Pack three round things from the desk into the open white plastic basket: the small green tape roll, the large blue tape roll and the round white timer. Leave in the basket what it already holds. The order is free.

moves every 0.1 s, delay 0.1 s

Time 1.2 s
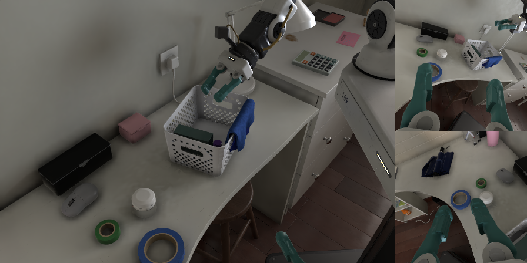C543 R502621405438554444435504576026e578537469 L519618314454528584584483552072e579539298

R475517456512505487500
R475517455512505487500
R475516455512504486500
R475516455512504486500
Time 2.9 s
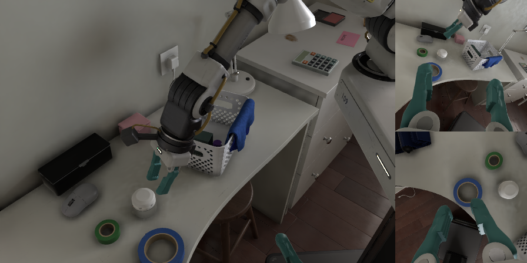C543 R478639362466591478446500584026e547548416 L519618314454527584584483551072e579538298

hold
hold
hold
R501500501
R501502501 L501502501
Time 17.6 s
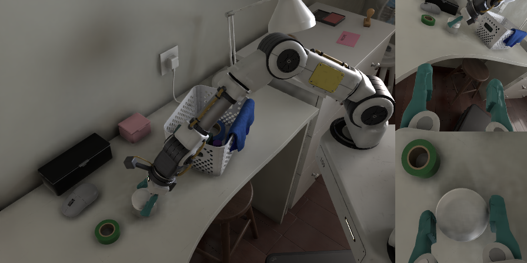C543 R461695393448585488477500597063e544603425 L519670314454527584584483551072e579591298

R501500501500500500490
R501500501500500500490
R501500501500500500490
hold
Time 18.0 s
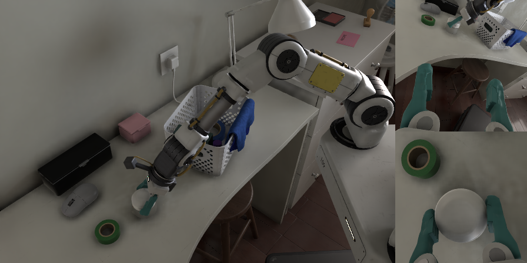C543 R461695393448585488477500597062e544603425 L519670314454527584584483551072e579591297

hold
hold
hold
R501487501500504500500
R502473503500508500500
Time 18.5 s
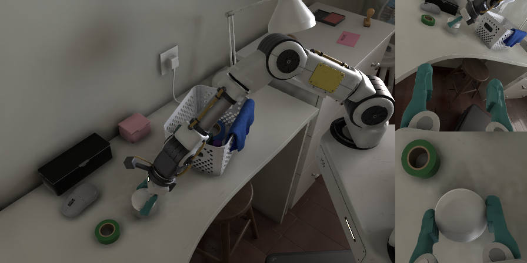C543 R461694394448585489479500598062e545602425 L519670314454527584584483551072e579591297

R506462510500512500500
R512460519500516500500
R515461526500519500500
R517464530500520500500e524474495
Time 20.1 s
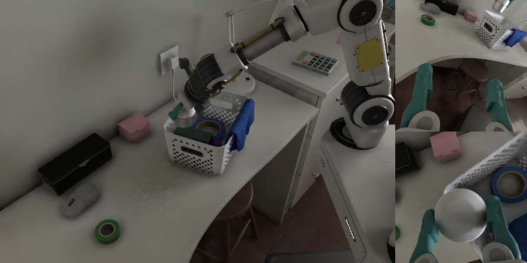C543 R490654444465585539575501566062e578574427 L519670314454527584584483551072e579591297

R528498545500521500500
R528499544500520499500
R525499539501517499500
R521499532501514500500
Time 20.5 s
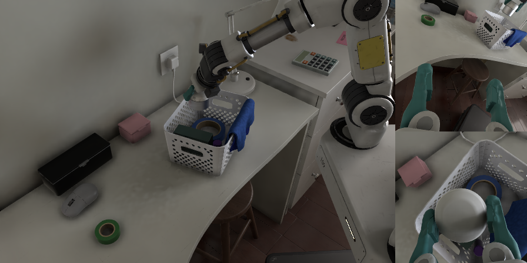C543 R501654463478585548591500541062e581572429 L519670314454527584584483551072e579591298

R513498519500509500500
R506498507
hold
R501499500
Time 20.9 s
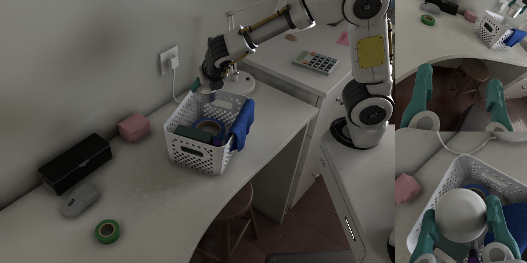C543 R503653466481585549593500536062e582572430 L519670314454527584584483551072e579591298

hold
R503505504
R507516509
R508529511
R506538508
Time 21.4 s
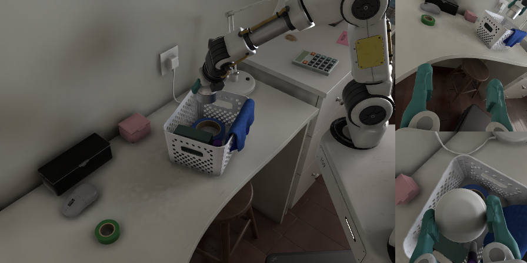C543 R505658468481585549593500536062e580573431 L519670314454527584584483551072e579591298

R504543504
R502545501
R502543500
R502539499
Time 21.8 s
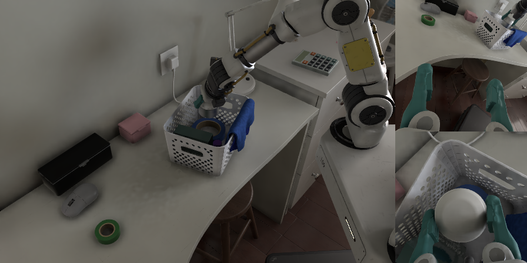C543 R505676470481585549593500536062e569578431 L519670314454527584584483551072e579591298

R502533499
R501528499
R501523499
R501519500
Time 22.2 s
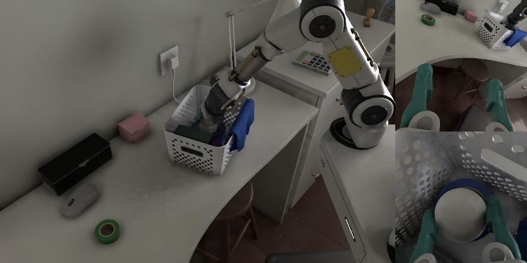C543 R506689470481585549593500536062e561584429 L519670314454527584584483551072e579591298

R501513500501500500510
R501507500
hold
R501500500
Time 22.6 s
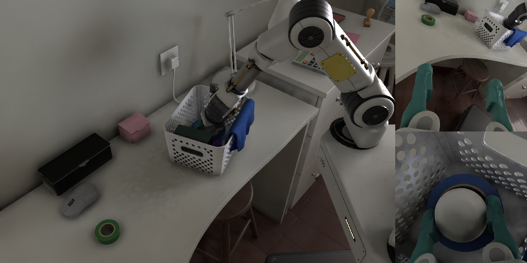C543 R506694470481585550593500536062e558586428 L519670314454527584584483551072e579591298

hold
hold
hold
hold
R499485497500498501500
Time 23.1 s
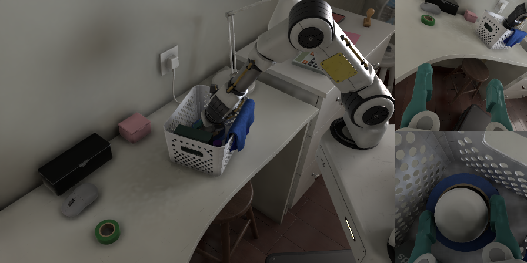C543 R506695469481585550593500536072e558586428 L519670314454527584584483551072e579591297

R496470494500495501500
R493457489500492501500
R490453485500490501500
R485453478500487501500
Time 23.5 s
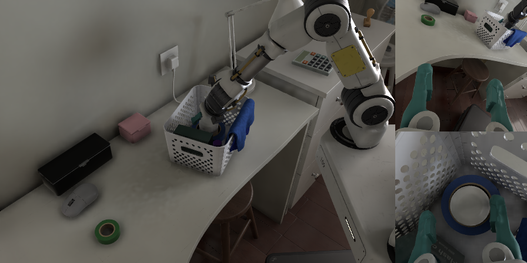C543 R502677464474584547588501547072e568578429 L519670314454527584584483551072e579591297

R480456471501484501500
R475464464501482501500
R473472461501481502500
R472477459500481502500
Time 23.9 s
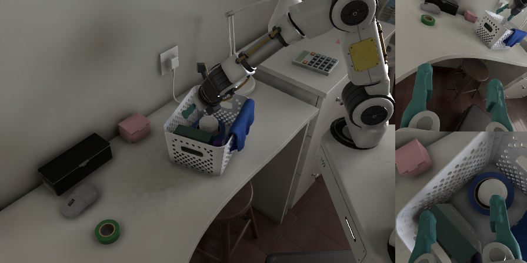C543 R492664449461583540573502568072e576575428 L519670314454527584584483551072e579591297

R473480458500481502500
R473483458501480502500
R472486458501480502500
R472491458500480502500
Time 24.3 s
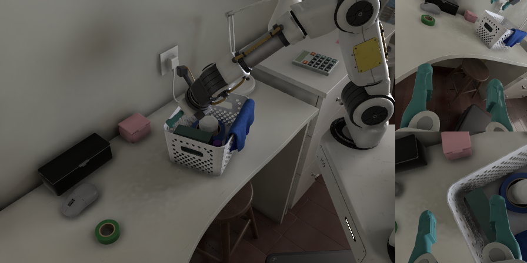C543 R481657432450582529552502585072e575575427 L519670314454527584584483551072e579591298

R472497457500480502500
R473505457500480503500
R473511457500480503500
R473519458501480503500
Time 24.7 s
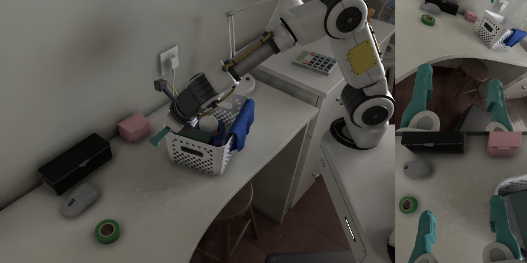C543 R471659416443580516530503595072e567579425 L519670314454527584584483552072e579591298

R474526458501481502500e471521489
R475532459500481502500
R476534461500482503500
R477536463500482503500
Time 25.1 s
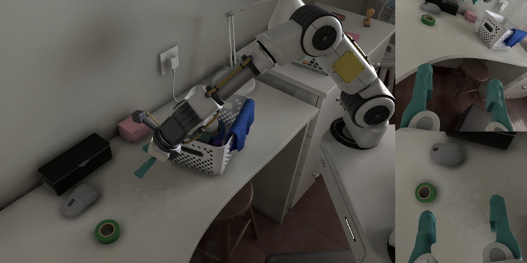C543 R460671399438579501504502600072e555589421 L519670314454527584584483552072e579591297

R477535463500482502500
R477535463500483502500
R478534465500484503500
R481530468500485503500
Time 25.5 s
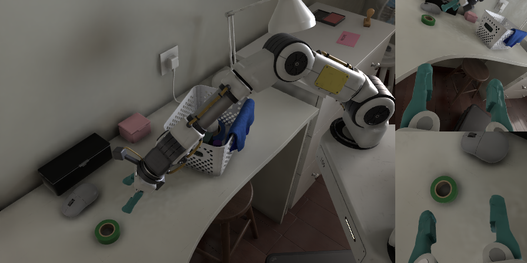C543 R450685384438578487481500598072e544605419 L519670314454527584584483552072e579591297

R485524474500488502500
R491514486500493501500
R498505496499497501500
hold
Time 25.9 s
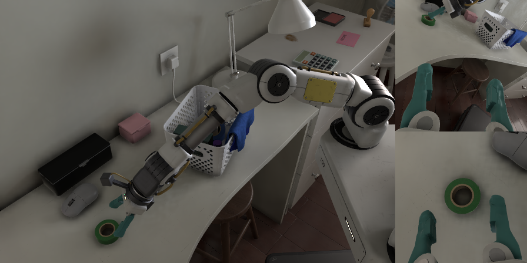C543 R446692376439577481470500595072e539615419 L519670314454527584584483551072e579591298

hold
hold
R500500501
R499501501
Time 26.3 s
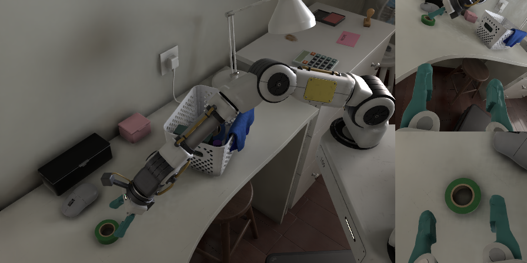C543 R446692376439577480469500595072e539615419 L519670314454527584584483551072e579591297

R493509499
R487518497
R485521496500500500500
R487518497500500500460
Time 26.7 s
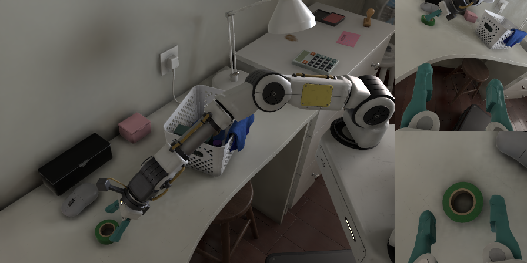C543 R441698375439577480469500595072e537625418 L519670314454527584584483552072e579591297

R493510498500500501460
R498505500500500501460
R500500500500500501460
R500500501500500500490
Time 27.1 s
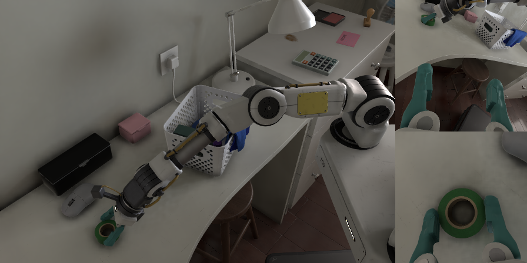C543 R439701374439577480469500595059e536631416 L519670314454527584584483551072e579591297

R500500501500500500490
R501500501500500500490
hold
hold
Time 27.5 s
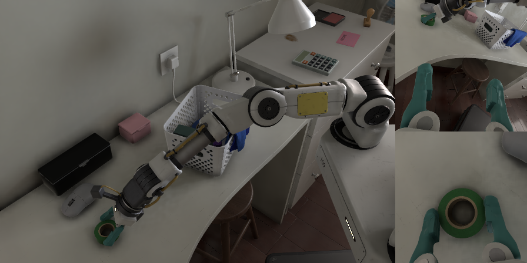C543 R439701374439577480469500595058e536631416 L519670314454527584584483551072e579591297

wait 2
R504489504500503500500
R508477509500506500500
R513468518500509500500
R519466527500512500500
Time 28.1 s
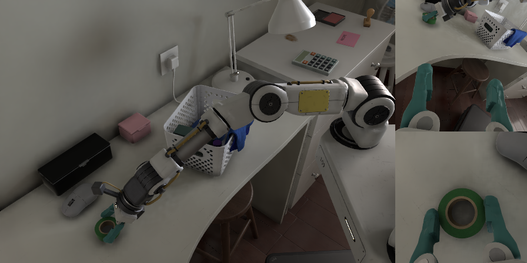C543 R441694378437576484476500597058e538621418 L519670314454527584584483551072e579591297

R524467534500516499500e520447496
R527470539500518499500e524451492
R529472542500520499500e526457493
R530473544501520499500e526462496
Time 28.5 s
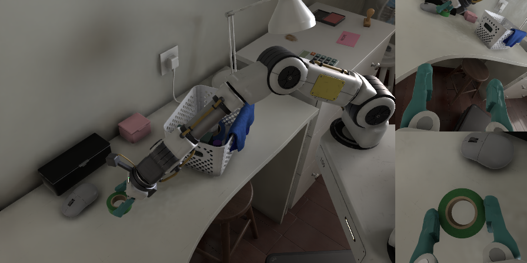C543 R451682392435576499499501600058e547600416 L519670314454527584584483551072e579591297

R531474544501520499500e526467499
R530475543501520499500
R530475543500520500500
R531474543500520500500
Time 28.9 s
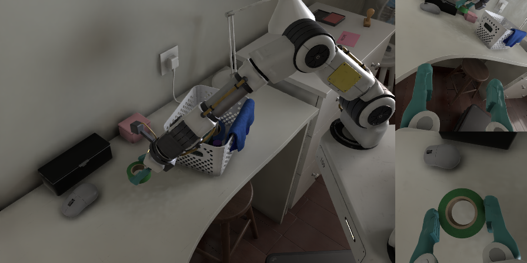C543 R462673407437576514522500597058e558587416 L519670314454527584584483551072e579591298

R531474543500520499500
R531475543501520499500
R531476544501520499500
R531477544500520499500
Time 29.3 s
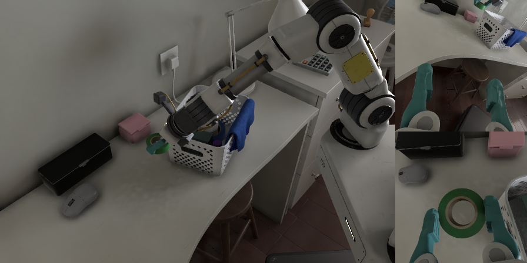C543 R474663424443576530547500588058e569579419 L519670314454527584584483551072e579591298

R532481544500520499500
R533486544500520500500
R533491545500520500500
R533495545500520499500
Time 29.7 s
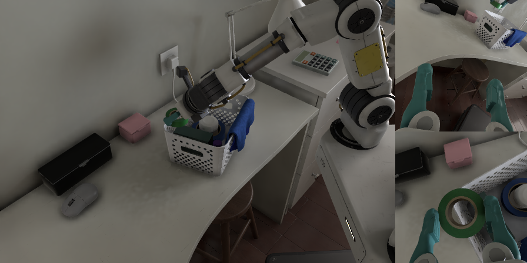C543 R486656442453576544569501572058e577574423 L519670314454527584584483551072e579591298

R533501545501519499500
R532505544501518499500
R528508538500516500500
R524508530500513500500
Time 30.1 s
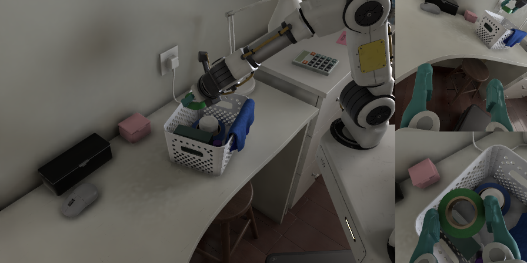C543 R498657459466577555585500552058e580573426 L519670314454527584584483551072e579591298

R515505519500508500500
R506501507
hold
hold
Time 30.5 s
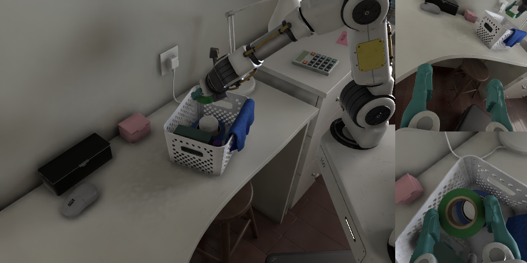C543 R503659466472577557590500544058e580573426 L519670314454527584584483551072e579591298

R505509505
R509519510
R509529511
R506532507500500500500
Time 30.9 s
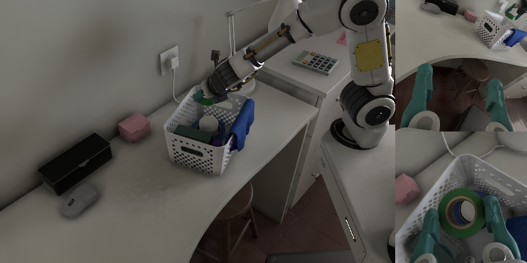C543 R505666468472577558590500544058e577574426 L519670314454527584584483551072e579591298

R504531503
R502529501
R501525500
R501522500e482511491
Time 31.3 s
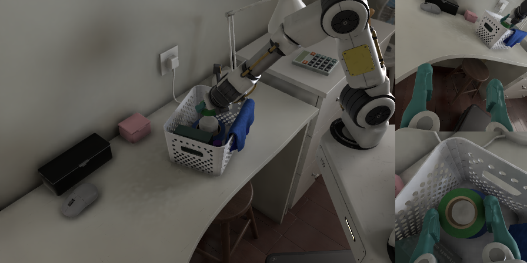C543 R506677469472577558590500544058e569579424 L519670314454527584584483551072e579591298

R501517500
R501513500500500500513
R501508500
R501504500
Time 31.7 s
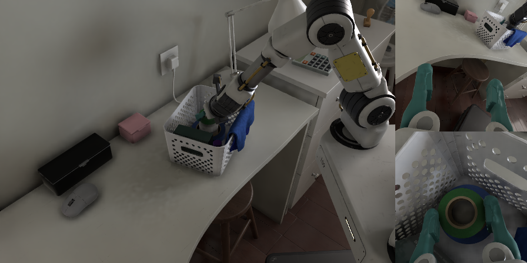C543 R506684469472577558590500544058e564582422 L519670314454527584584483551072e579591298

R501501500
hold
hold
hold
hold
